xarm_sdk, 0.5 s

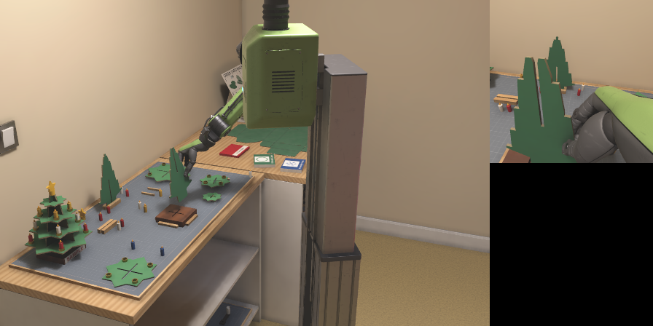R 306 -495 158, 25 39 -89, 79 -61 -5, 0, tips 15 40 123, 24 52 125, 6 53 125, -10 43 55. Base. Camera 264 1344 949, -9 -92 -38, -99 10 -1
arm.set_servo_cartesian([305.6, -495.4, 157.6, -176.9, -27.2, 50.7])
arm.set_gripper_position(0)
arm.move_thumb(15.1, 40.4, 123.3)
arm.move_index(24.0, 52.1, 125.2)
arm.move_middle(5.7, 52.9, 124.6)
arm.move_ring(-10.2, 43.3, 55.4)
base.move(0.0, 0.0, 0.0)

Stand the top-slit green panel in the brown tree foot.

arm.set_servo_cartesian([311.1, -486.9, 157.6, -178.3, -28.9, 52.9])
arm.move_thumb(22.3, 81.2, 96.0)
arm.move_index(16.7, 27.4, 111.2)
arm.move_middle(3.9, 31.8, 110.3)
arm.move_ring(-10.2, 43.3, 55.3)
base.move(0.0, 0.0, 0.1)
